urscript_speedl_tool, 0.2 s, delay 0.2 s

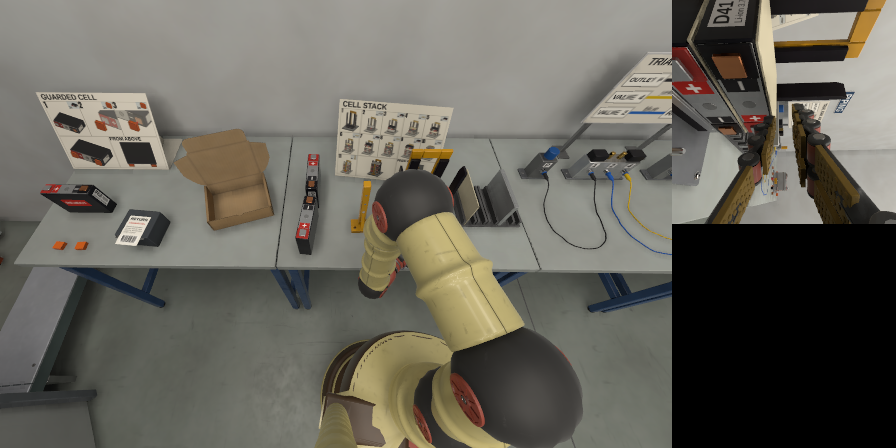R 294 739 435, 68 1 73, -1 -100 1, 19. Base. Camera 895, 0 86 50, 100 0 0

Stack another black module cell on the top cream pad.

speedl(in_tool([0.027, 0.038, -0.179, 0.32, 0.07, 0.40]), a=5)
rq_move(141)
set_base([0.000, 0.000, 0.00])
